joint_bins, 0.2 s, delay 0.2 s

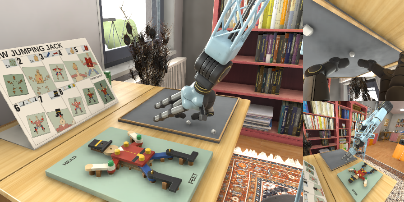R joints -27 61 -36 122 -25 7 46, 569 -193 37, 0 -55 -83, 97 -21 14, 21, tips 0 -23 158, 30 125 157, 0 21 160, -30 122 160. Torso joints 661. Base. Camera 931 579 421, -25 -90 -35, -96 28 -1

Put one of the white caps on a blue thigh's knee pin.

119 135 121 131 124 118 127 35 128 128 128 128 128 128 128 128 128 128 127 129 128 128 128 128
